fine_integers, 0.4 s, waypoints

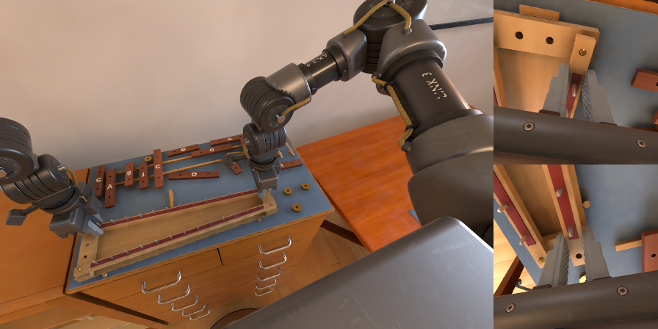R 426 -199 1005, 1 -1 -100, 99 -14 1, 17. L 487 232 1000, 1 -1 -100, 99 -14 1, 17. Base. Camera 120 -29 1523, 60 -25 -76, -39 -92 0
42608,-19872,100538,23666,20506,-10,1699,48687,23229,100018,23667,20494,-23,1699,0,0,0

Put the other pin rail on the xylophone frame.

42631,-19878,100519,23761,20546,42,1,48748,23255,100290,23727,20600,38,0,0,-1,9
